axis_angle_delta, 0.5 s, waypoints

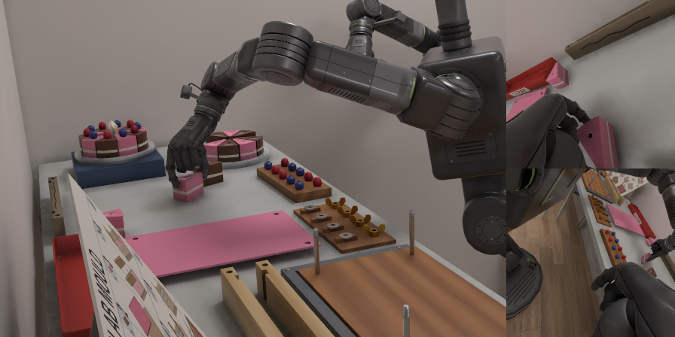R 296 -261 1012, 0 0 -100, 0 100 0, 51, tips 15 1 125, 15 92 126, 6 43 74, -10 40 66, -21 39 59. L 599 224 907, 0 0 -100, -44 -90 0, 43, tips 15 -5 125, 15 -84 125, 6 -44 66, -10 -41 58, -21 -41 53. Base. Camera -24 1548 1337, 32 -90 -28, -95 -32 -7

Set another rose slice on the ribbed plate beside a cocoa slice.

right position: 0.0 0.0 0.0; gripper: 5.1; thumb: 0.0 0.0 0.0; index: 0.0 -0.1 0.0; middle: 0.0 0.0 0.0; ring: 0.0 0.0 -0.1; little: 0.0 0.0 0.0
left position: 1.2 -5.2 7.0; rotation: 0.08 -0.07 -0.99 10.7; gripper: 2.9; thumb: 0.1 -1.2 0.0; index: 0.1 1.1 -0.1; middle: 0.0 -0.1 -0.2; ring: 0.0 -0.1 -0.2; little: 0.0 -0.1 -0.2
base: 0.0 0.0 0.0
